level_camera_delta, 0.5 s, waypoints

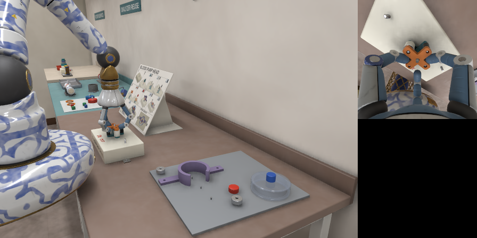R -242 332 899, -3 100 -1, 67 1 -74, 38, tips 0 -27 133, 24 14 132, -23 13 133. Base. Camera 411, -1 31 95, 100 2 0

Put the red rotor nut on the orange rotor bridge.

R500445500500500500501t500500500i500500500m500500499 B500500500
